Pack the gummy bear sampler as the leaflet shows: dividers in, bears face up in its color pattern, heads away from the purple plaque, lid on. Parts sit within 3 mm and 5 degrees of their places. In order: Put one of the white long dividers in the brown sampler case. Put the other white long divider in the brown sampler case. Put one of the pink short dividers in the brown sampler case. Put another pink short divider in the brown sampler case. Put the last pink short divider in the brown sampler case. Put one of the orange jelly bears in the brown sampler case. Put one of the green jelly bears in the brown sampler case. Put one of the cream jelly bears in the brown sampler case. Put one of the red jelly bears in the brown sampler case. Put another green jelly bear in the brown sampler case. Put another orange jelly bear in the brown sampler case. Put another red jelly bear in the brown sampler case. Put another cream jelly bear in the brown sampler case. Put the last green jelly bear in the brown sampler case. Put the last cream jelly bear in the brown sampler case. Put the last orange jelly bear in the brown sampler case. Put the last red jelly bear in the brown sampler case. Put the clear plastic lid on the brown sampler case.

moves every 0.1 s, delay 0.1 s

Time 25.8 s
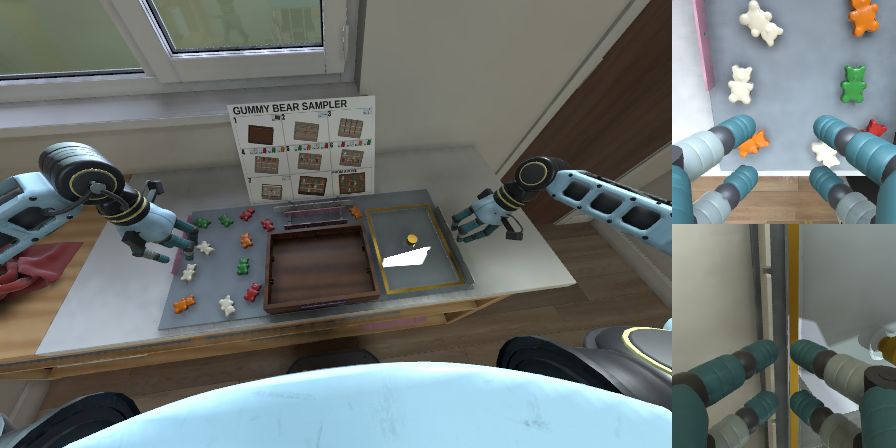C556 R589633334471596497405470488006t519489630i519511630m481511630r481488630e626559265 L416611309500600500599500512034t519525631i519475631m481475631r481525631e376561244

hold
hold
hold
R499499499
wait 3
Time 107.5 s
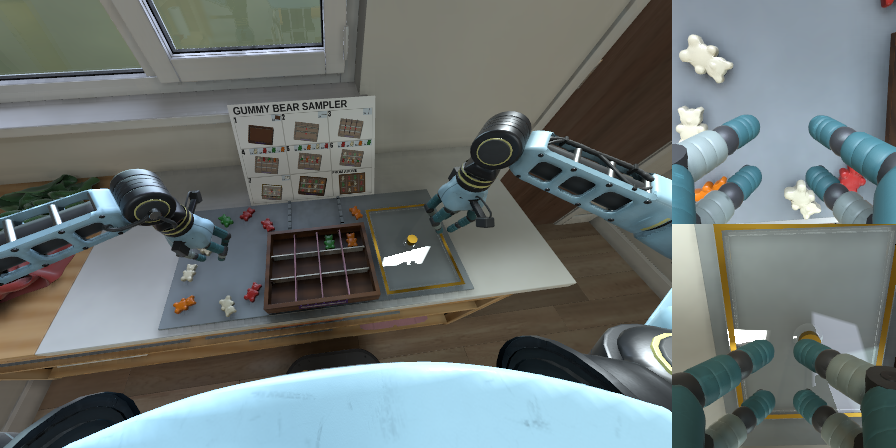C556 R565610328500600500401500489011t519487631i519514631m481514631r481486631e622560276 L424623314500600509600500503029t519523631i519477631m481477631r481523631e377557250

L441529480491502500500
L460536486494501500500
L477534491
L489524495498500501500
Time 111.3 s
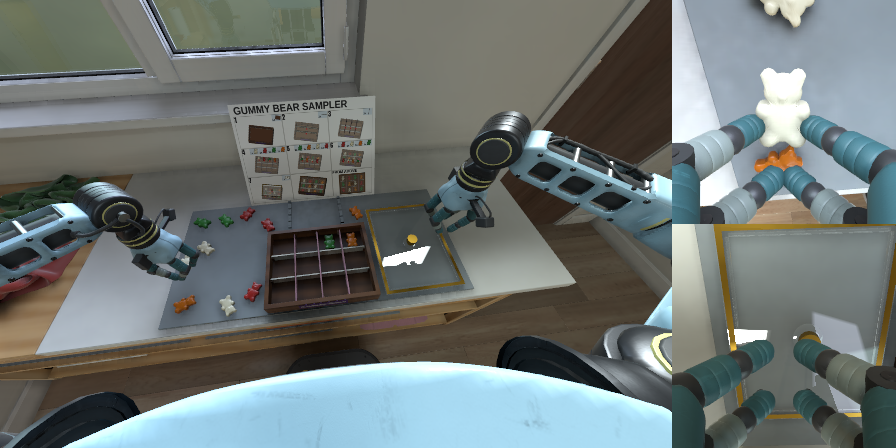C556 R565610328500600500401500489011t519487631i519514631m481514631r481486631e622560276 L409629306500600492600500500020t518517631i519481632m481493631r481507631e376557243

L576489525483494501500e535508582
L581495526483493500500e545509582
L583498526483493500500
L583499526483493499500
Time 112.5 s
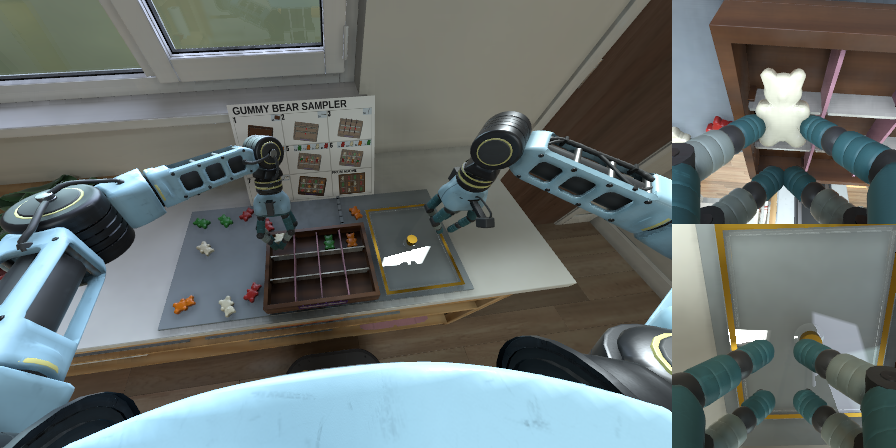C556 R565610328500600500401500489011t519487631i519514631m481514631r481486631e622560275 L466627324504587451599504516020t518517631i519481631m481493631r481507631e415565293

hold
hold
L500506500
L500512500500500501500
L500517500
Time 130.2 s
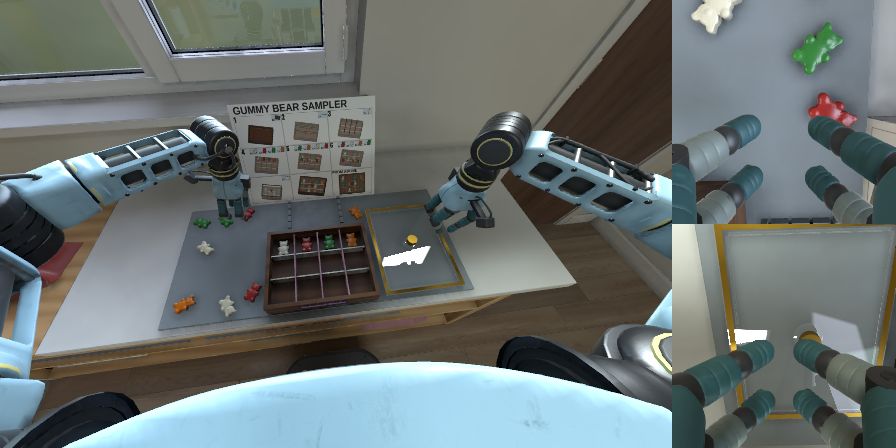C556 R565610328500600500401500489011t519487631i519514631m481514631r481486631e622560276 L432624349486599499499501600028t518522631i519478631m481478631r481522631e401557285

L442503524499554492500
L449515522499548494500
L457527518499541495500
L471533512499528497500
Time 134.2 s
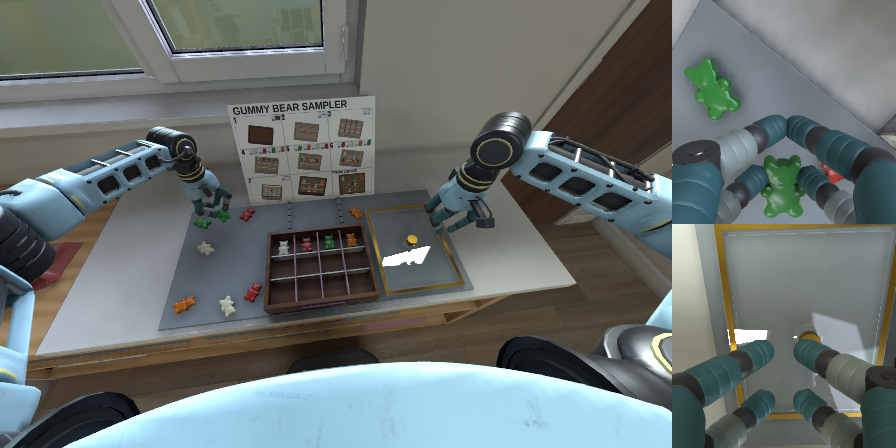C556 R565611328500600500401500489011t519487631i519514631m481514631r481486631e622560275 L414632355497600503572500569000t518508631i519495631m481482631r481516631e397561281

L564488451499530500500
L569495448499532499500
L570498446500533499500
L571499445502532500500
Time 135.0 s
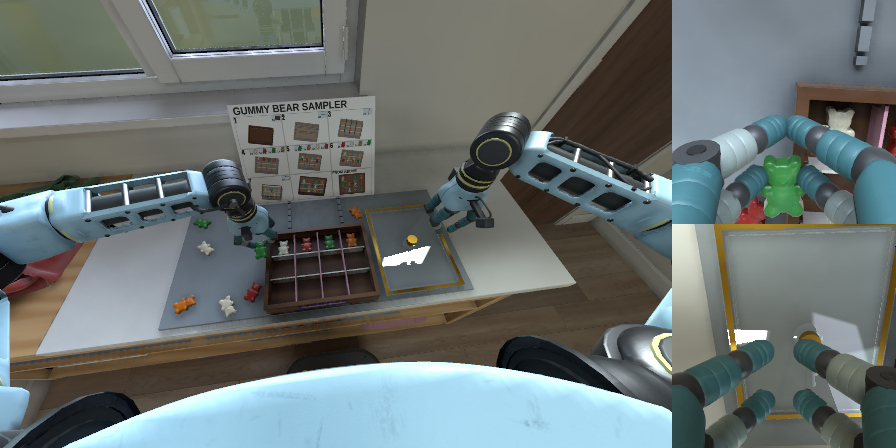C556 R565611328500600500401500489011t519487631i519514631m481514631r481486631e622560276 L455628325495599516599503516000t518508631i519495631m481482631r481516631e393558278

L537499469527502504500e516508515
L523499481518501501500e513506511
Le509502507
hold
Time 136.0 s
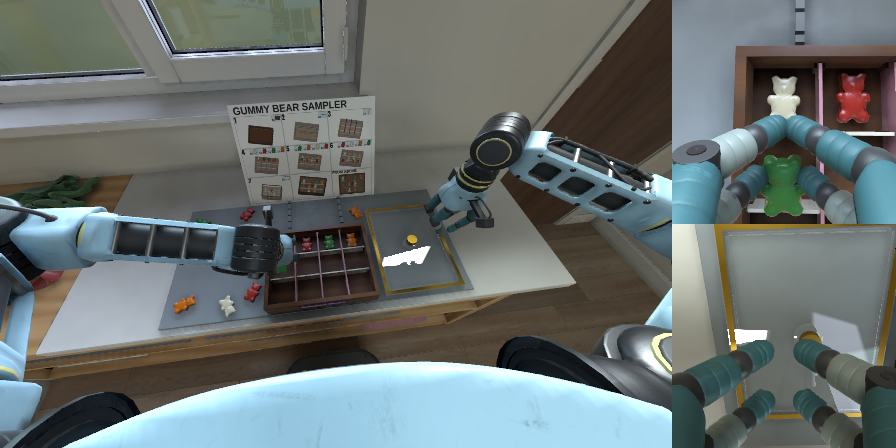C556 R565611328500600500401500489011t519487631i519514631m481514631r481486631e622560276 L467628316491590543599504513000t518508631i519495631m481482631r481516631e398560283

L500516499
L500518499499503500500
L500518499
L499516499i500504498
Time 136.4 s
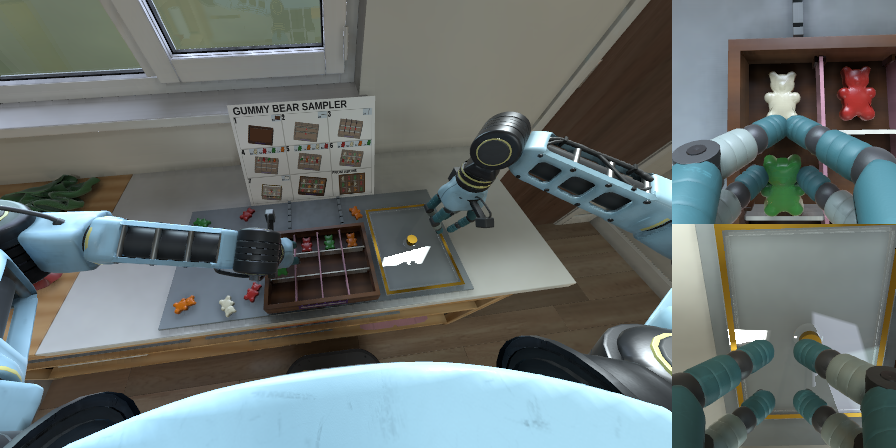C556 R565611328500600500401500489011t519487631i519514631m481514631r481486631e622560276 L467632316492590542599504510000t518508631i519495631m481482631r481516631e398561283

L499512499t500501499i500500499m500503499r500498499
Lt500508500i500491500m500500499r500501500
Lt500512500i500486500m500498500r500504500
Lt500511500i500486500m500497500
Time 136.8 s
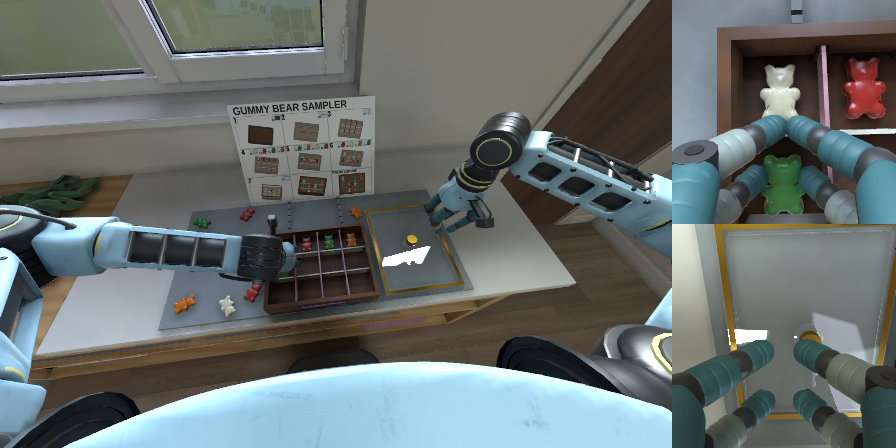C556 R565611328500600500401500489011t519487631i519514631m481514631r481486631e622560276 L467636316492590542599504509000t518508631i519494631m481482631r481517631e399563283

Lr500503500
hold
hold
hold
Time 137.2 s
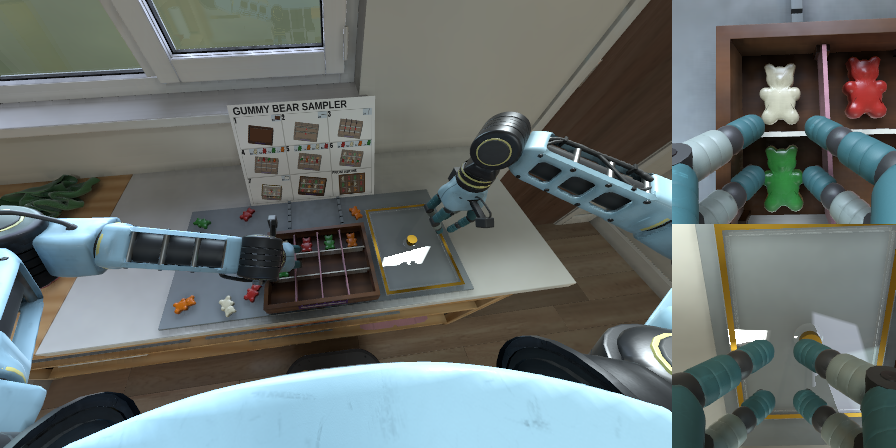C556 R565611328500600500401500489011t519487631i519514631m481514631r481486631e622560276 L467636316493590542599504509024t518520631i519480631m481480631r481520631e399564283

hold
L500490499
L498481498500501500500
L487475494497507500500
L472476488494516500500
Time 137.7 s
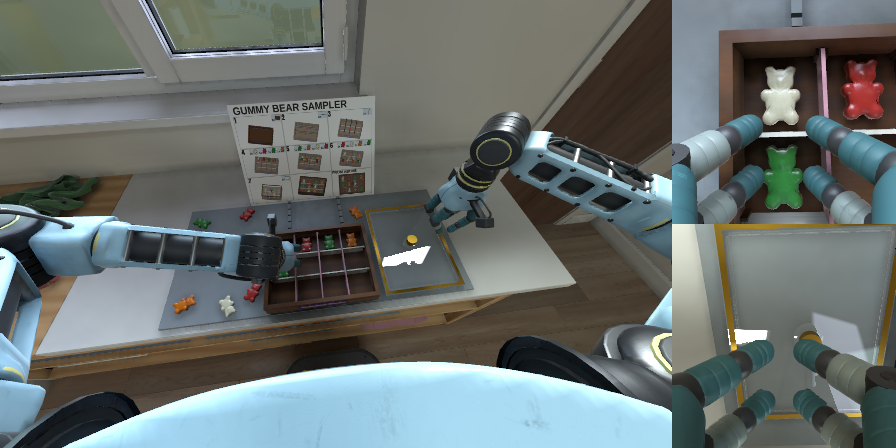C556 R565611328500600500401500489011t519487631i519514631m481514631r481486631e622560276 L467635316493590542599504509025t518521631i519479631m481479631r481521631e398563283

L454485481490526500500
L440497474487535501500t500501500i500499500
L432506470486540502500
L428511469485543503500m500499500r500501500
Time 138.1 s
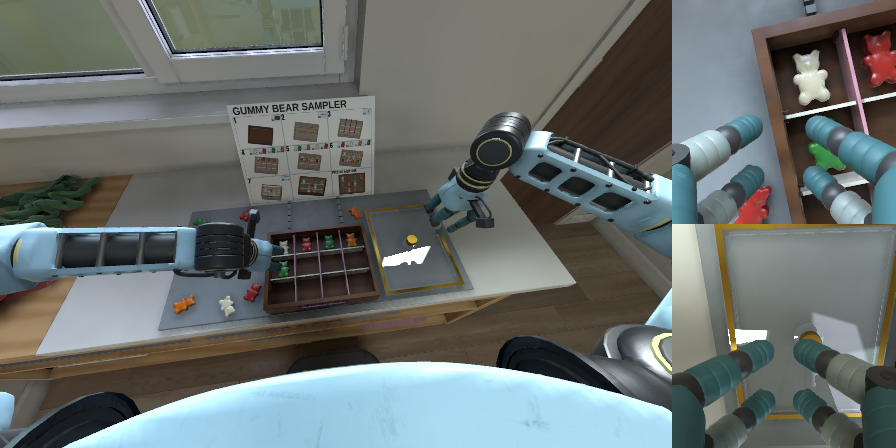C556 R565611328500600500401500489011t519487631i519514631m481514631r481486631e622560276 L455629312501594535599504486025t518521631i519479631m481479631r481521631e385556269

L427512468485544504500
L428513469485543506500t500501500i500499500
L433512470487541507500m500499500
L439512472488537508500
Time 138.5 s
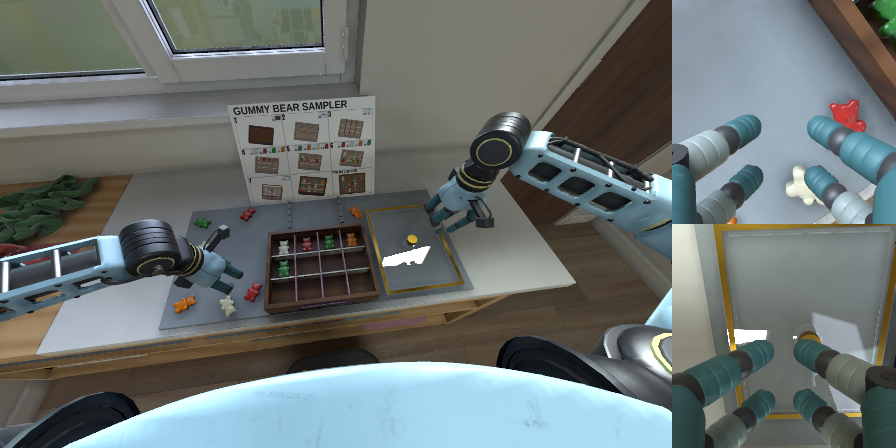C556 R565611328500600500401500489011t519487631i519514631m481514631r481486631e622560276 L433633302509598517582503443027t518522631i519478631m481478631r481522631e376555243

L450510477491531507500
L462507482493523506500
L476504488496514505500
hold
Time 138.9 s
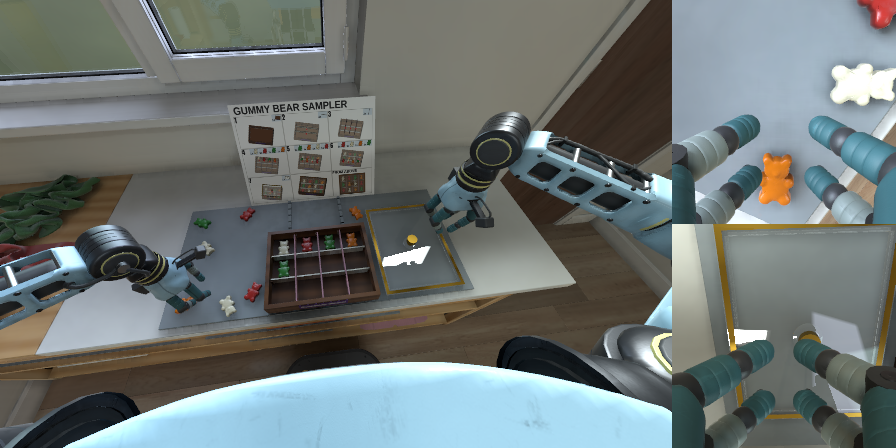C556 R565611328500600500401500489011t519487631i519514631m481514631r481486631e622560276 L418636295506600505559501419029t518522631i519478631m481478631r481522631e375555231

hold
L499500499499501501500
L500500499
hold
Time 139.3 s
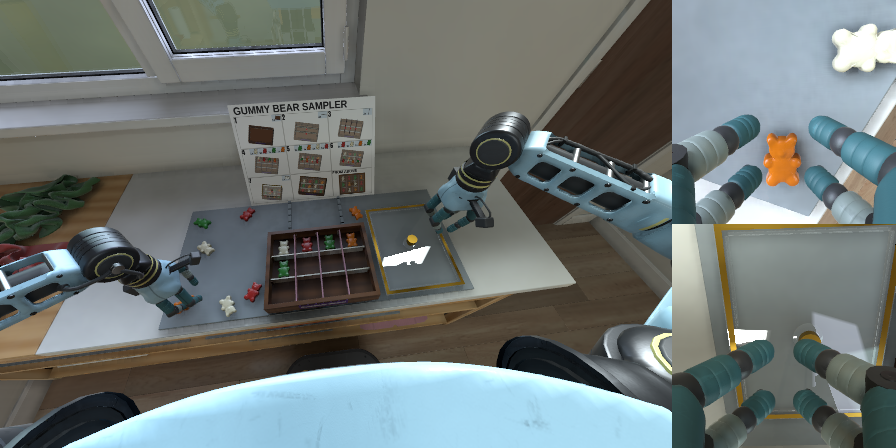C556 R565611328500600500401500489011t519487631i519514631m481514631r481486631e622561276 L414636293503600502551500414029t518522631i519478631m481478631r481522631e375555230

L500501499
L501508500500499500500
L501515501500498500500
L501520501
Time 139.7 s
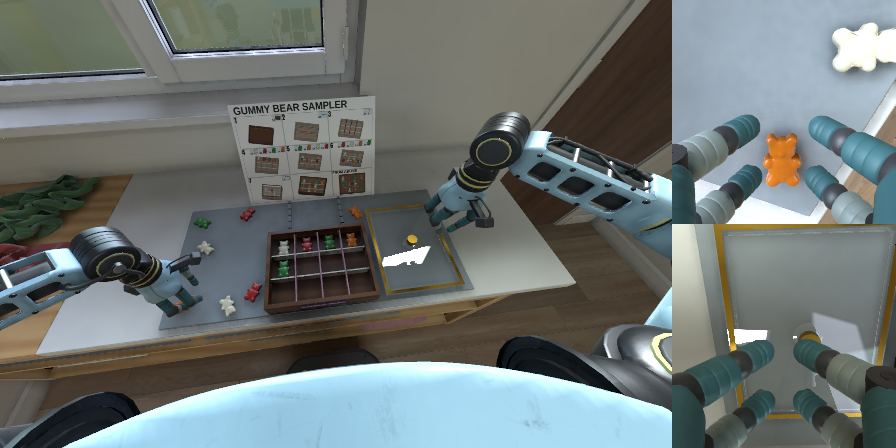C556 R565611328500600500401500489011t519487631i519514631m481514631r481486631e622560276 L414637293503600502551500414029t518522631i519478631m481478631r481522631e375555231

L501520501500498500500
L501517500
L500512499t500496500i500505500m500506500r500495500
L500507499
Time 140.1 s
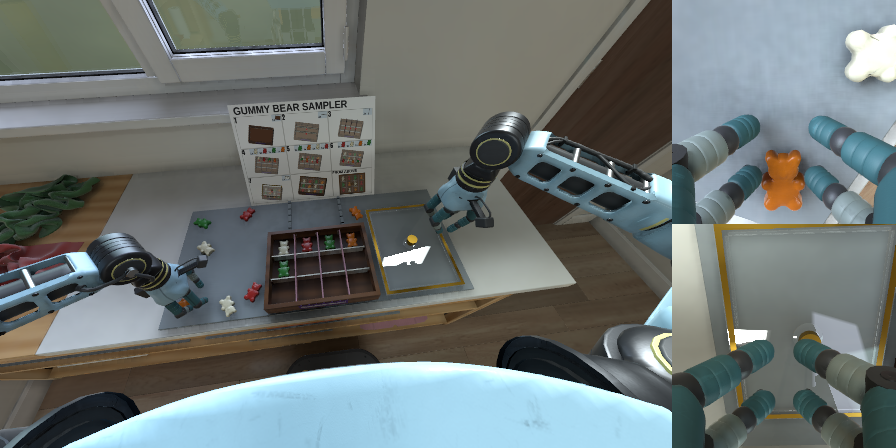C556 R565611328500600500401500489011t519487631i519514631m481514631r481486631e622560276 L414643293503600501553500415029t518522631i519478631m481478631r481522631e375556234

L500504499t500496500i500505500r500495500
Lt500496500i500505500m500506500r500495500
Lt500496500i500505500r500494499
Lt500496500i500505500
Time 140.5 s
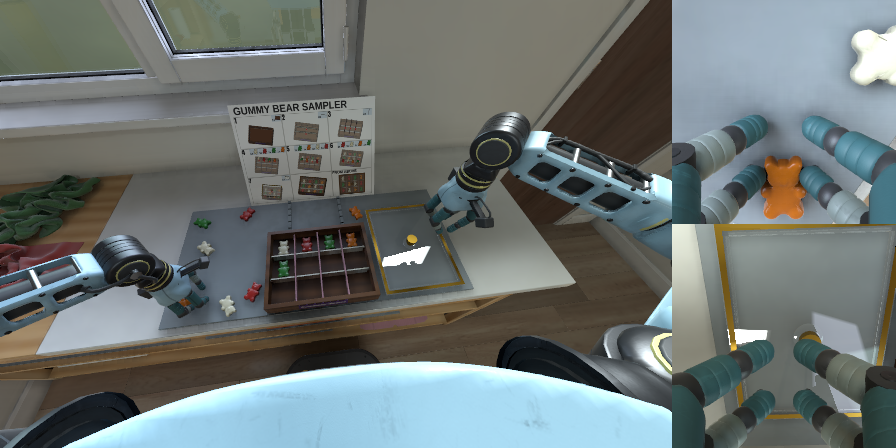C556 R565611328500600500401500489011t519487631i519514631m481514631r481486631e622561276 L414645294502600502553500415019t518518631i519483631m481480632r481518631e375556235

Lt500496500i500505500m500507499r500494499
Lt500496500i500505500m500502499r500499499
Lt500496500i500505500
Lt500496500i500505500
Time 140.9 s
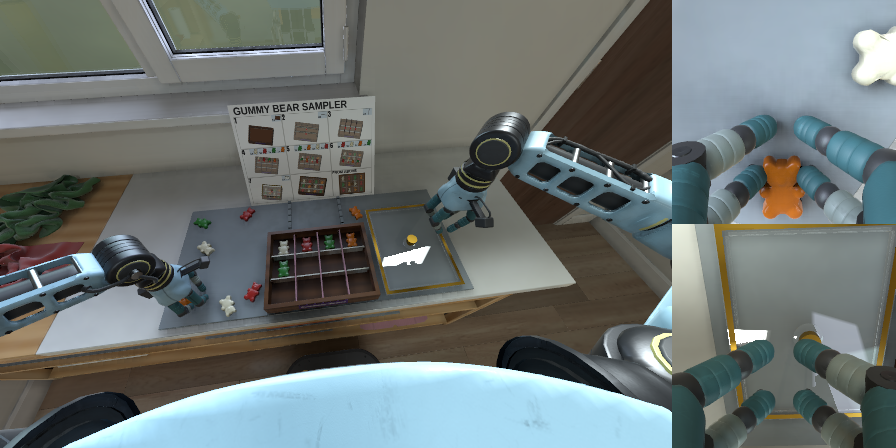C556 R565611328500600500401500489011t519487631i519514631m481514631r481486631e622561276 L414644294502600502553501415008t518513631i519489631m481481632r481516631e375556235

Lt500496500i500505500m500501500r500500501
Lt500496500i500505500r500501500
Lt500496500i500503500m500501500
Lt500499500m500502500r500499500
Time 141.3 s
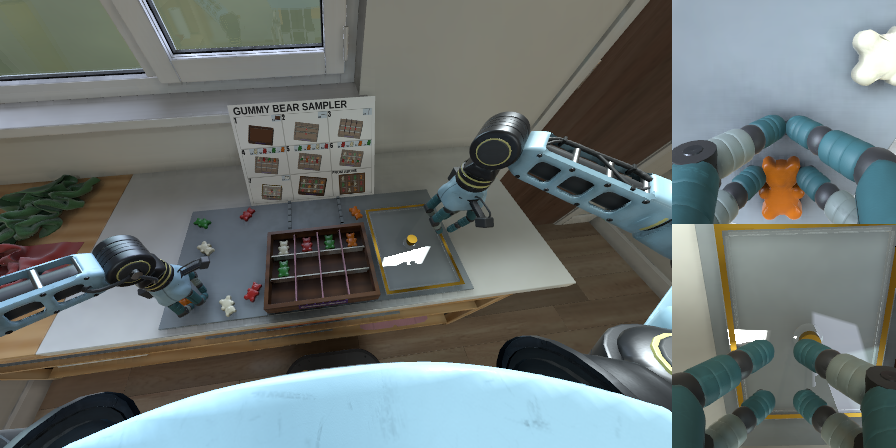C556 R565611328500600500401500489011t519487631i519514631m481514631r481486631e622561276 L414645294502600502553500415000t518508631i519494631m481480631r481516631e375556235

Lt500498499i500504498m500505499r500496499
hold
L500501498t500497499i500505498m500506499r500495499
L501492498
L502481499500499499500
L508467502500495499500
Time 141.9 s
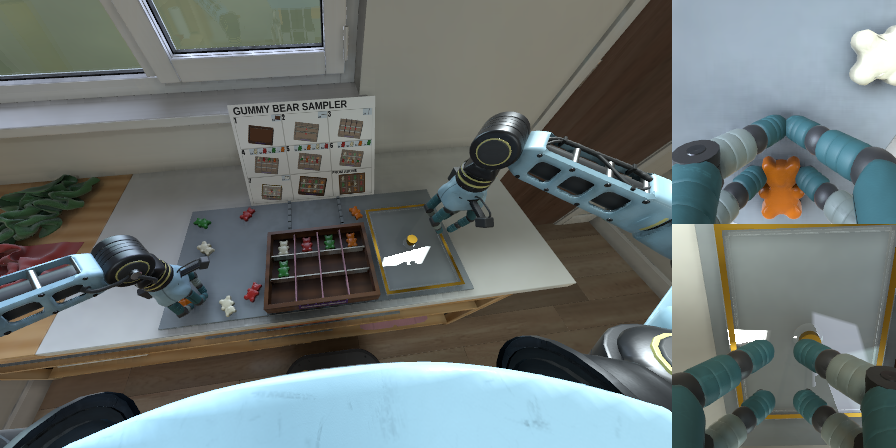C556 R565611328500600500401500489011t519487631i519514631m481514631r481486631e622560276 L414644294502600502553500415000t518507631i519495631m481481631r481516631e375556235

L518458505500490500500t500498499
L535461512500479500500
Re500499501 L552469519500469500500e505491548
L566481525500460500500e513489572
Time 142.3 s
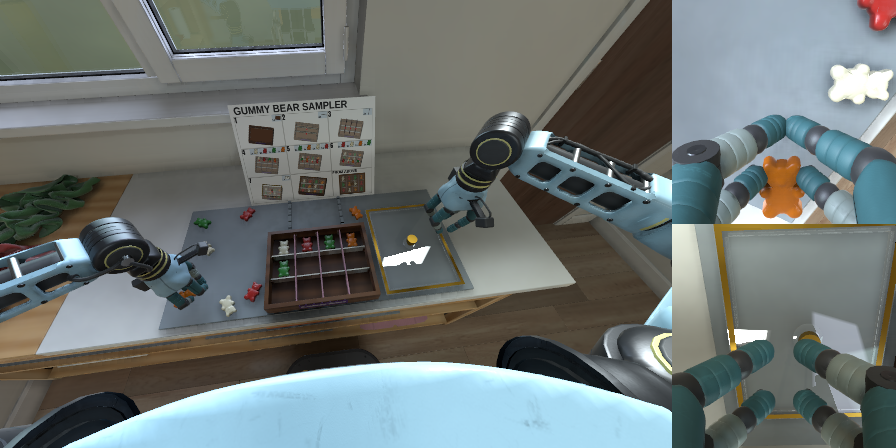C556 R565611328500600500401500489011t519487631i519514631m481514631r481486631e622560276 L420632296503600502564500423000t518508631i519495631m481482631r481516631e375555235

L575490527500455500500
L579495528500452500500
L583498528501450499500
L584499528503451499500
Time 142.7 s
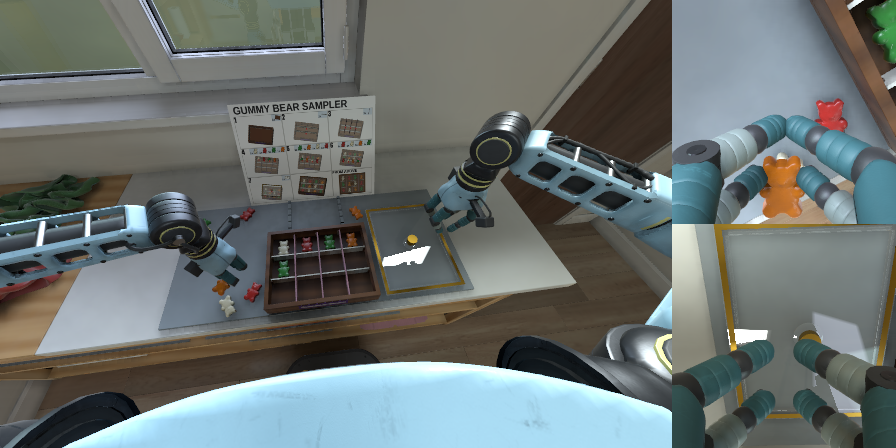C556 R565610328500600500401500489011t519487631i519514631m481514631r481486631e622560276 L443629305500600502592501462000t518508631i519495631m481482631r481516631e380552259

L584499528506455498500
L581500526515466498500e561505560
L575500523523478499500
L561500517526489500500
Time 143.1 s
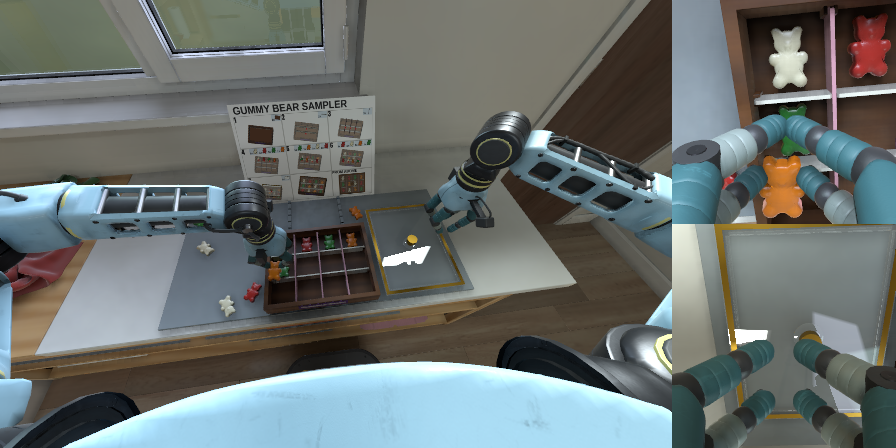C556 R565610328500600500401500489011t519487631i519514631m481514631r481486631e622560276 L465629313498600508600502503000t518508631i519495631m481482631r481516631e397553282

L546499512523495500500
L529499507516499500500
hold
hold
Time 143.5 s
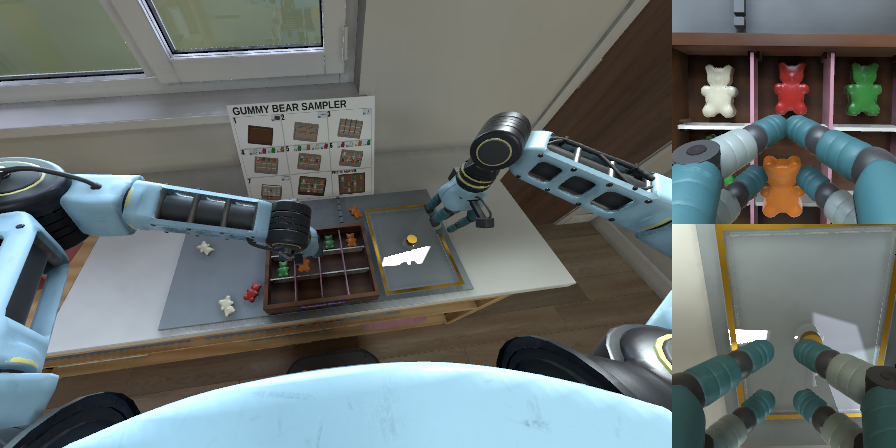C556 R565611328500600500401500489011t519487631i519514631m481514631r481486631e621560276 L482629319495595532599501513000t518508631i519495631m481482631r481516631e411554292

hold
hold
hold
L500506499
L500512500500501499500
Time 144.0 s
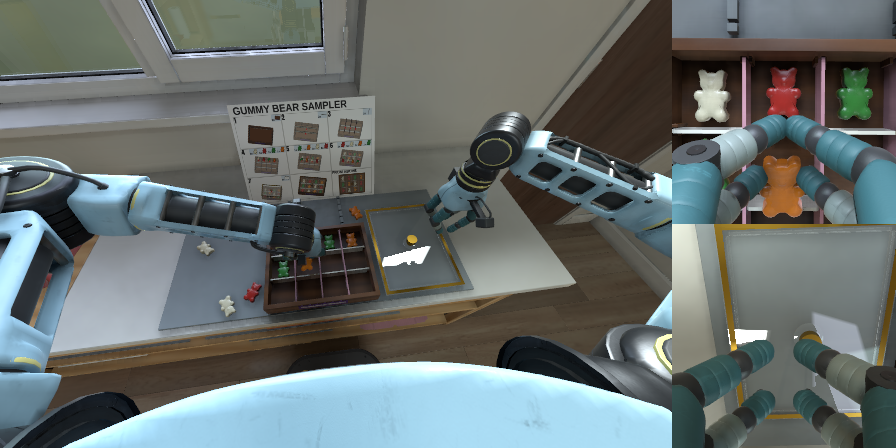C556 R565611328500600500401500489011t519487631i519514631m481514631r481486631e622560276 L483629319495594534599500513000t518508631i519495631m481482631r481516631e413554293

L499517500
L499518500500501499500
L499518499
L499516499
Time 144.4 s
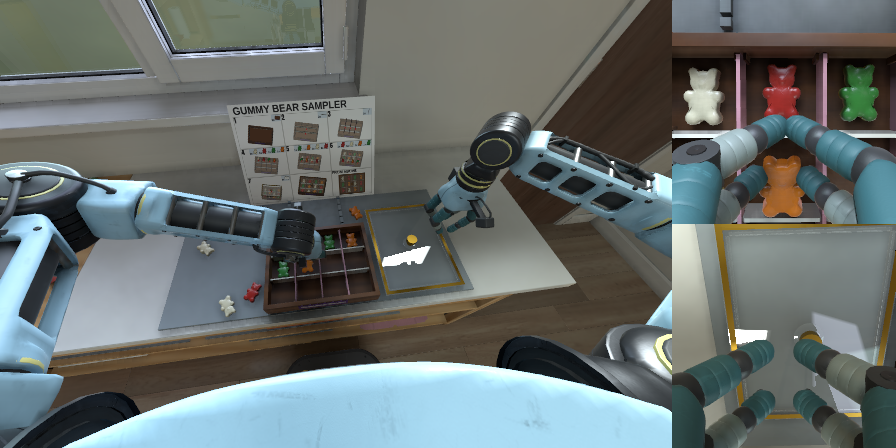C556 R565611328500600500401500489011t519487631i519514631m481514631r481486631e622560276 L483632320496594534599500512000t518508631i519495631m481482631r481516631e413557293

L499511499t500501499i500500499m500503499r500497499
Lt500508500i500491500m500500499r500501500
Lt500512500i500486500m500498500r500504500
Li500486500r500504500
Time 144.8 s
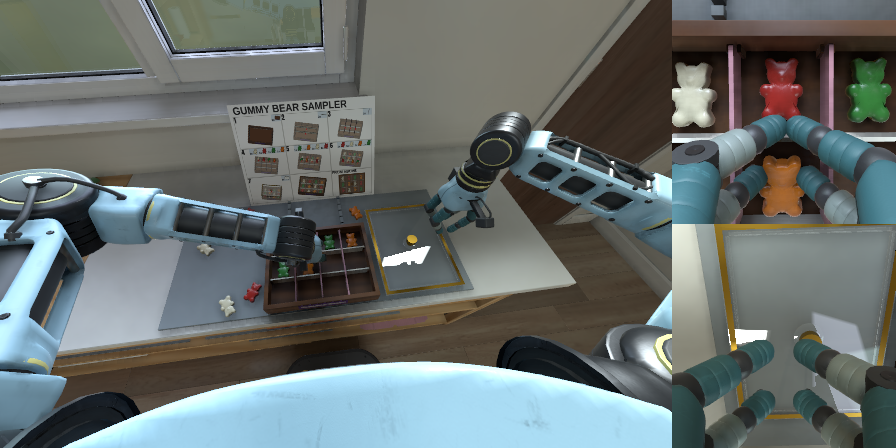C556 R565611328500600500401500489011t519487631i519514631m481514631r481486631e622560276 L483637320496594534599500512000t518509631i519494631m481481631r481516631e413559293

Lm500498500r500504500
Lm500499500r500502500
Lt500501500
hold
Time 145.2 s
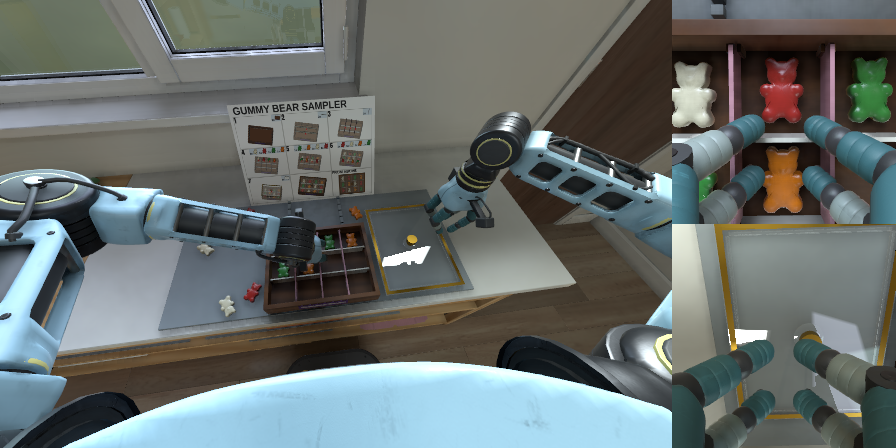C556 R565611328500600500401500489011t519487631i519514631m481514631r481486631e622560276 L483637320497594534599499512024t518520631i519480631m481479631r481520631e413559293

hold
L500490499
L498479500499501500500
L490467506498503500500
L480461513496506500500t500501500i500499500m500499500
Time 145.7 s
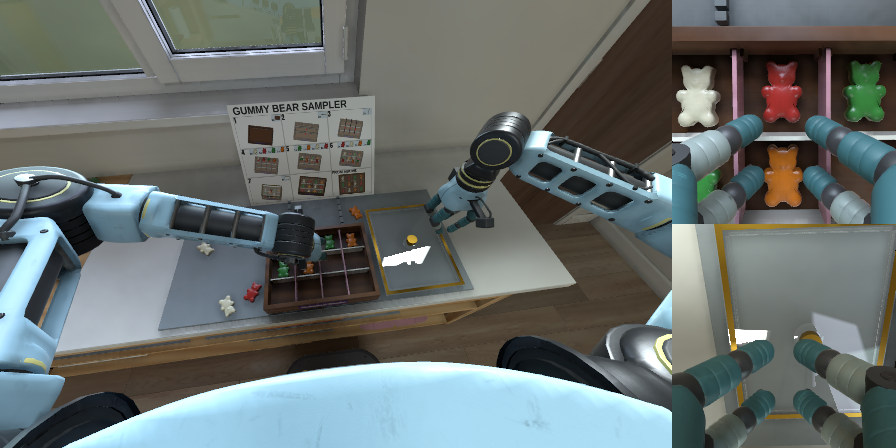C556 R565611328500600500401500489011t519487631i519514631m481514631r481486631e622560276 L482634320497594533599500511025t518520631i519479631m481479631r481521631e413558293

L463468525493512500500
L447480535490517500500t500501500r500501500
L436491543487521500500
L431496547486522501500t500501500i500499500m500499500r500502500
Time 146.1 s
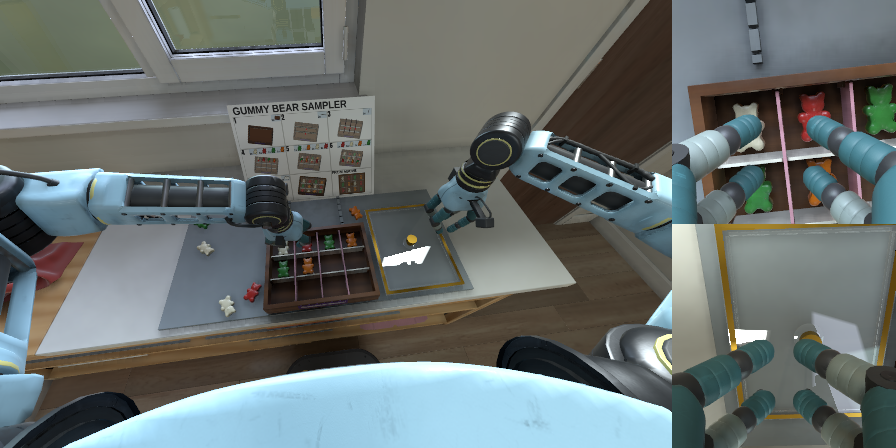C556 R565611328500600500401500489011t519487631i519514631m481514631r481486631e621560276 L471625328500597526600500498027t518521631i519479631m481479631r481521631e404551288

L430497548487523502500r500501500
L430498548487523503500t500501500i500499500m500499500r500501500
L431500547488523504500m500499500
L433503545488523504500t500501500i500499500r500501500
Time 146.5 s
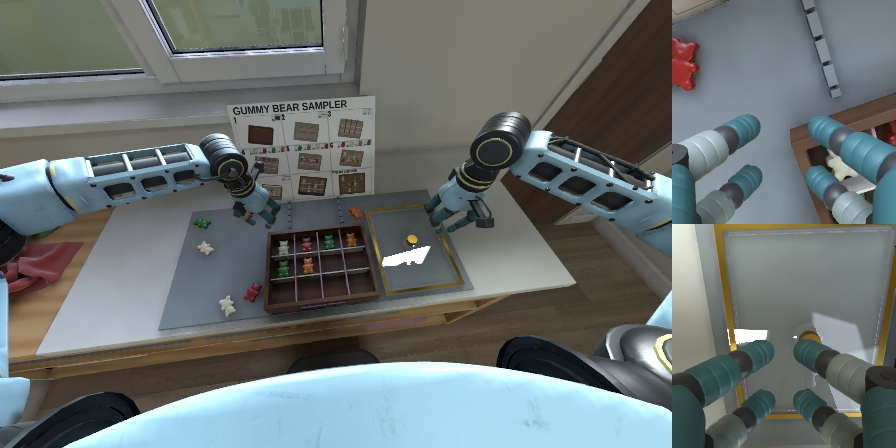C556 R565611328500600500401500489011t519487631i519514631m481514631r481486631e622560276 L452625341503599512597500477028t518522631i519478631m481478631r481522631e397551283

L442514539490520504500
L453526531492516504500
L469532520495511503500
L482531511
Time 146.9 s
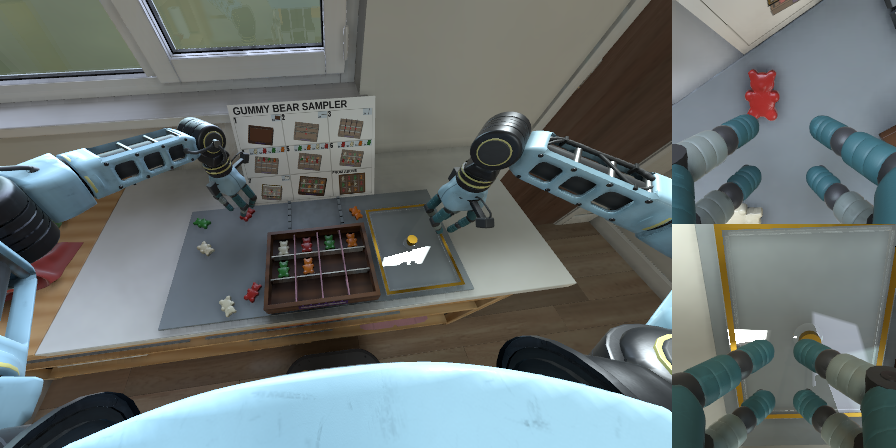C556 R565611328500600500401500489011t519487631i519514631m481514631r481486631e622560275 L432629355500600498589499455030t518523631i519477631m481477631r481523631e402554286

L492522504500503502500
L497513500
hold
hold
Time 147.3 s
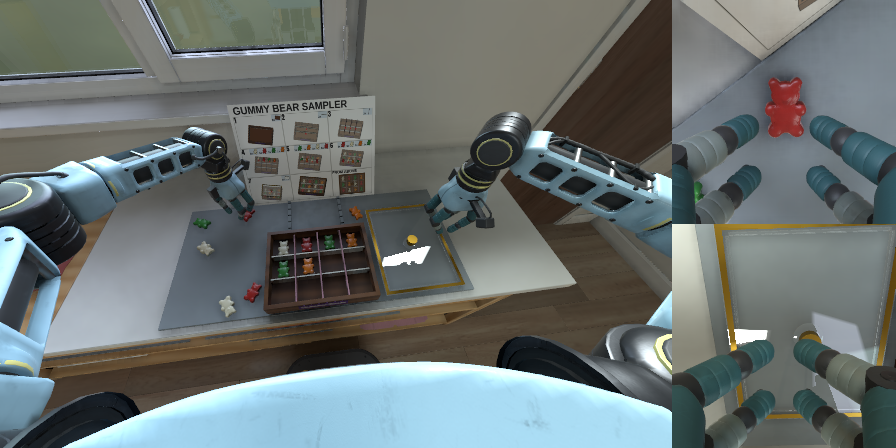C556 R565611328500600500401500489011t519487631i519514631m481514631r481486631e622560275 L429636357499600497588499452030t518523631i519477631m481477631r481523631e406558289

hold
hold
L498506494500499500500
L496512489500498500500
L496519488
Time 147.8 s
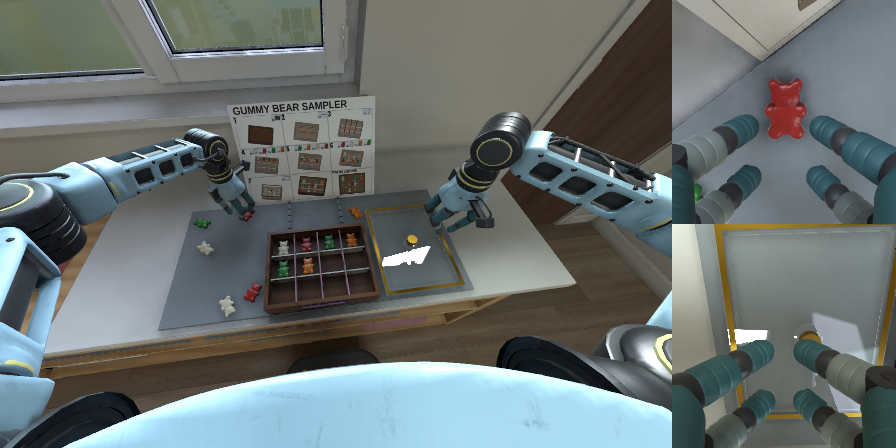C556 R565611328500600500401500489011t519487631i519514631m481514631r481486631e622560275 L429637356498600497588500452030t518523631i519477631m481477631r481523631e406559288

L497521490500498500500
L498518494
L499513497t500495500i500505500m500505500r500495500
L499508498
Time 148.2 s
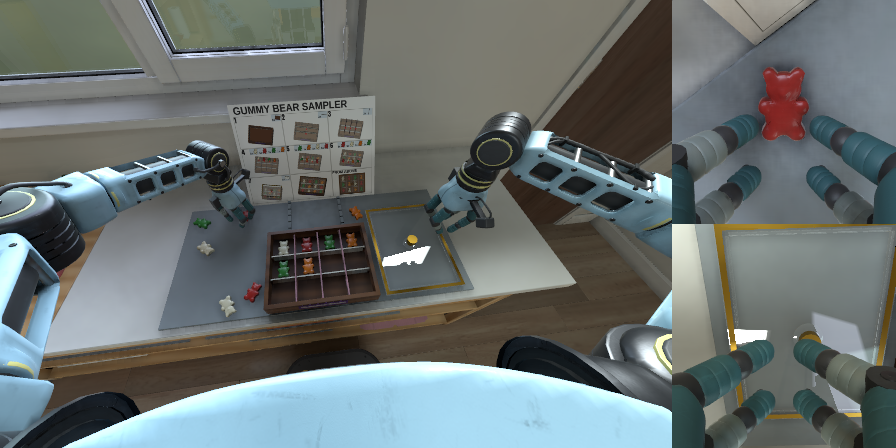C556 R565611328500600500401500489011t519487631i519514631m481514631r481486631e622560276 L428643354498600497589500454030t518523631i519477631m481477631r481523631e404561287

Lt500495500i500505500m500505500r500495500
Lt500495500i500505500m500505500r500495500
L499503499t500495500i500506500m500505500r500495500
Lt500497500m500505500r500495500
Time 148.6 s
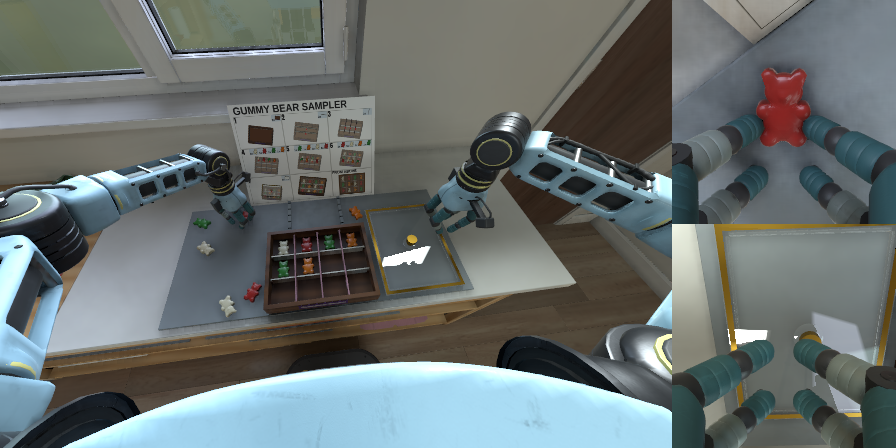C556 R565611328500600500401500489011t519487631i519514631m481514631r481486631e622560276 L427644354498600497589500454023t518519631i519480632m481482631r481518631e404562288

Lt500500499i500502499m500505500r500495500
Lm500505500r500495500
L500503498i500501499m500505500r500495500
Lm500505500r500495500
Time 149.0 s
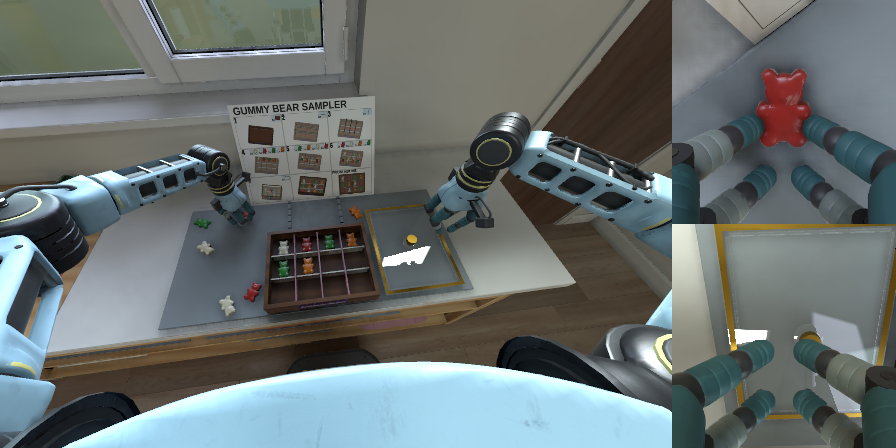C556 R565611328500600500401500489011t519487631i519514631m481514631r481486631e622560276 L427645354498600498589500454022t518519631i519480631m481488631r481512631e404562288

Lt500501500m500505500r500495500
Li500501500
Lt500498500i500504499m500503498r500497498
hold
Li500505499m500503498r500497498
hold
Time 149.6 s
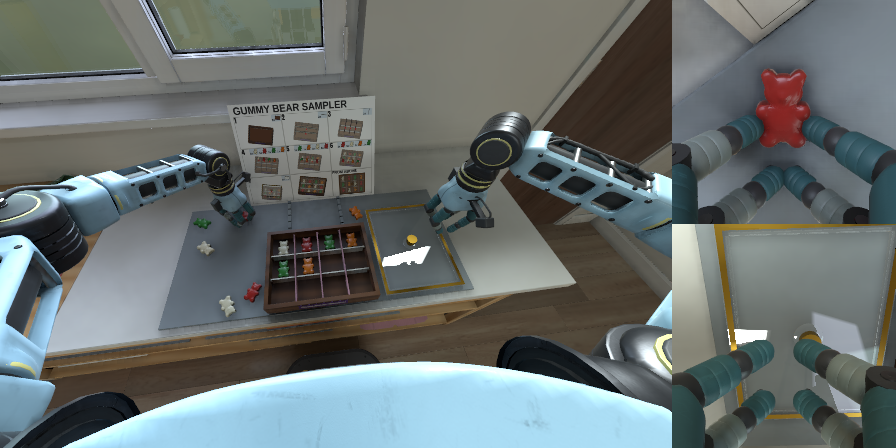C556 R565611328500600500401500489011t519487631i519514631m481514631r481486631e622560276 L427645354498600498589500454022t518518631i519480631m481493630r481507630e404562287

L500500499
L500492499
L501481498e498488501
L506467496499499501500t500498499
L513458492498497501500t500497499i500503499
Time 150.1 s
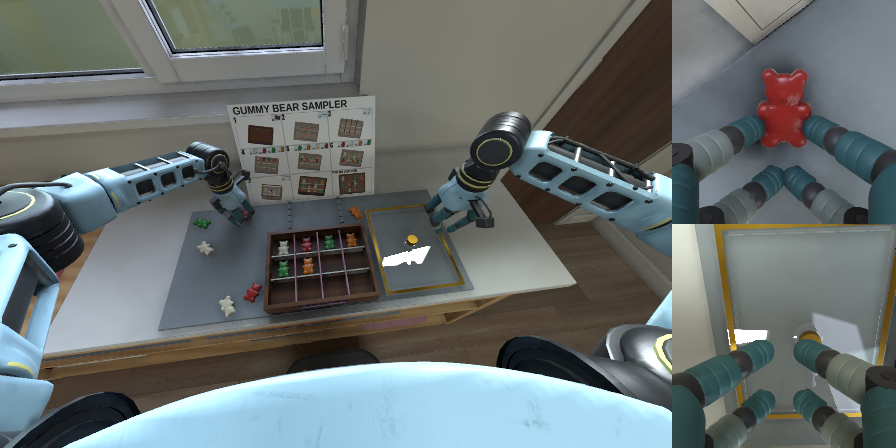C556 R565611328500600500401500489011t519487631i519514631m481514631r481486631e622560275 L428643353498600497589500454021t518519631i519481631m481493630r481507630e404561287

L528457486496495501500
L543464480493492502500
L558476474491489503500
L569486469489487503500
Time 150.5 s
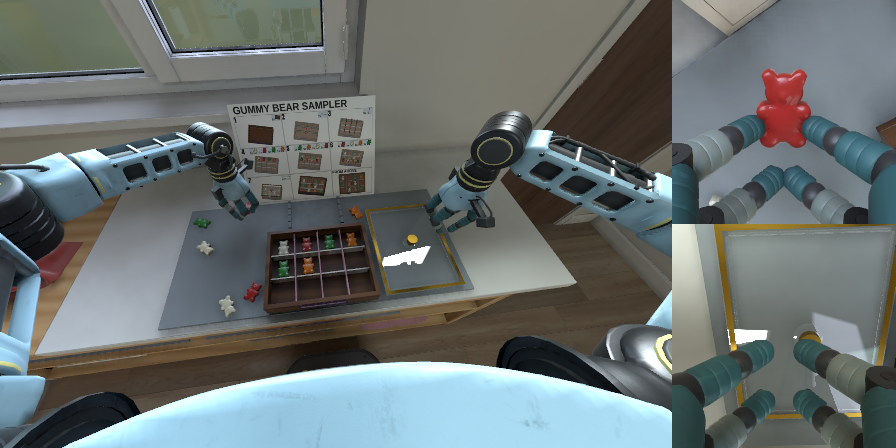C556 R565610328500600500401500489011t519487631i519514631m481514631r481486631e622560276 L437629349497600493591500459021t518518631i519481631m481493630r481507630e403554287

L575494466488486503500
L577497464487486503500
L578499464487486502500
L578500463487486502500
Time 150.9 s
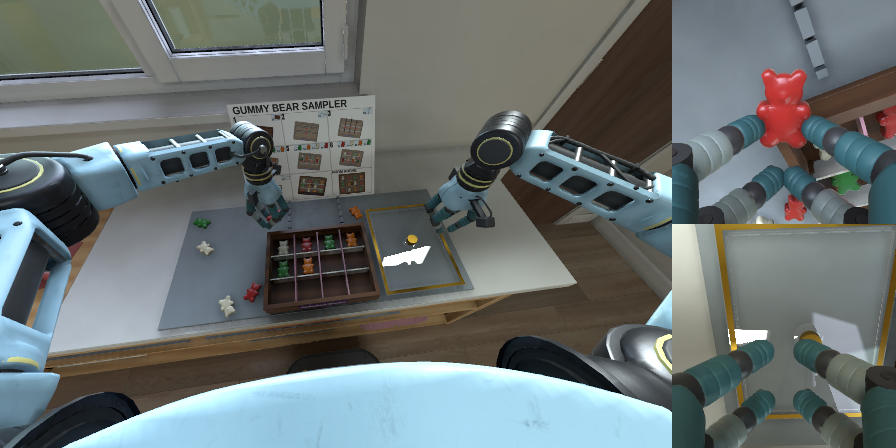C556 R565610328500600500401500489011t519487631i519514631m481514631r481486631e622560276 L460627339496598480596499473021t518518631i519481631m481493630r481507630e412553293

L578500464488485501500e547509515
L578500464488485501500e549509512
L578500464488485500500e550510509
L576500464488485499500
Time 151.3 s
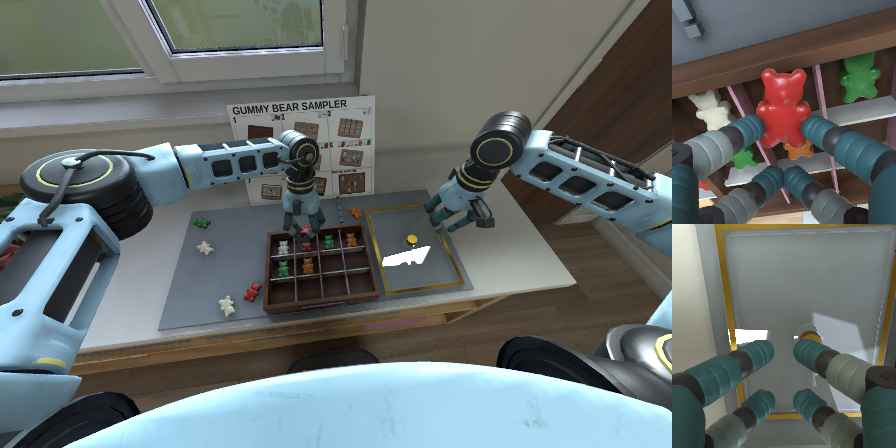C556 R565611328500600500401500489011t519487631i519514631m481514631r481486631e622560276 L484627328498594467599498489021t518518631i519481631m481493630r481507630e427556298

L572500466488486499500
L566500468489487498500
L554499474491490498500
L540499480494492498500
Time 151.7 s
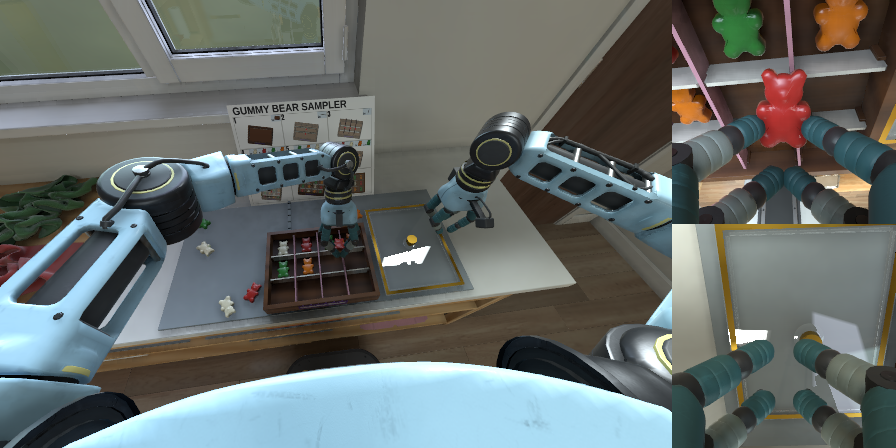C556 R565611328500600500401500489011t519487631i519514631m481514631r481486631e621560276 L507628318504589455600498504021t518518631i519481631m481493630r481507630e442560300

L525499487
hold
hold
hold
